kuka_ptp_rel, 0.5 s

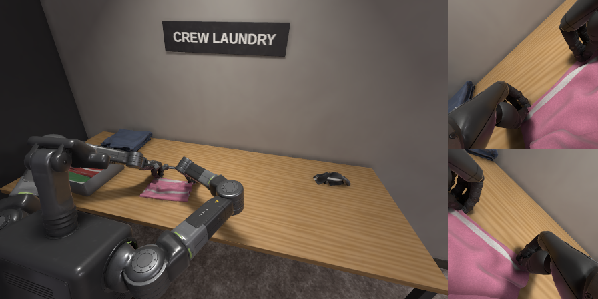R joints 104 27 -97 87 -124 59 -120, 655 -62 15, 9 2 -100, 97 21 9, 0, tips 14 48 124, 23 52 126, 5 48 125, -13 47 122, -28 49 109. L joints 122 30 -123 95 61 -49 78, 639 124 14, 9 -1 -100, -99 7 -9, 0, tips 16 -49 120, 25 -55 126, 3 -55 125, -12 -49 122, -28 -51 110. Torso joints 154. Base. Camera -155 -466 733, 84 22 -50, 27 -96 2

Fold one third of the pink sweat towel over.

R: PTP_REL {A1 0.06, A2 -0.60, A3 0.07, A4 -1.50, A5 1.25, A6 -0.08, A7 -1.31}
L: PTP_REL {A1 -0.01, A2 -0.63, A3 0.07, A4 -1.22, A5 1.43, A6 -0.15, A7 -1.36}
L: SET_ring({ring_x 0.0, ring_y 0.9, ring_z 0.0})
L: SET_little({little_x -0.1, little_y 1.0, little_z 0.0})
